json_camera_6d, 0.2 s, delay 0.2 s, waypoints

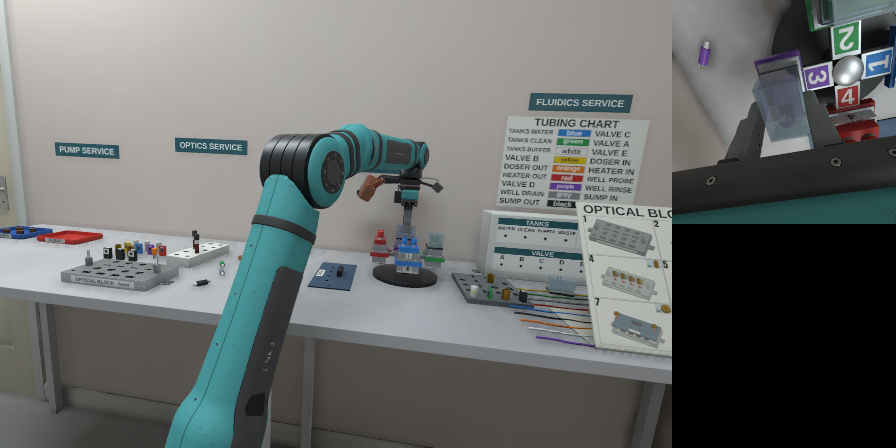R 222 12 1050, -5 98 17, -16 16 -97, 39. Base. Camera 312, 5 -98 -17
{"arm": {"position": [0.222, 0.012, 1.050], "rotation": [0.986, 0.073, -0.147, -0.157, 0.160, -0.974], "gripper": 0.039}, "base": [0.000, 0.000, 0.000]}

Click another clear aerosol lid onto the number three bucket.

{"arm": {"position": [0.222, 0.014, 1.051], "rotation": [0.986, 0.076, -0.148, -0.159, 0.157, -0.975], "gripper": 0.029}, "base": [0.000, 0.000, 0.000]}
